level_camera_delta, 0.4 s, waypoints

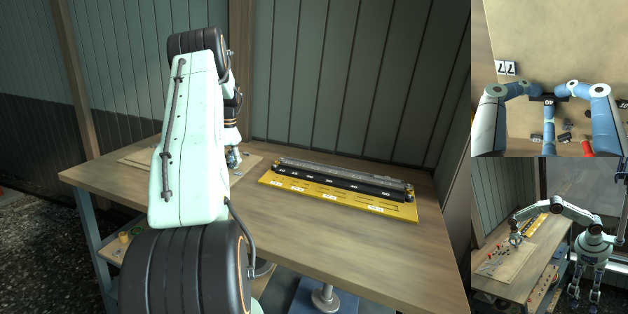R -26 406 851, 0 100 0, -61 0 79, 24, tips 0 -21 132, 15 8 132, -19 11 132. Base. Camera 414, 0 40 92, 100 0 0

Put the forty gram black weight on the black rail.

R508472496500500500484t500502499i497499499m504498498
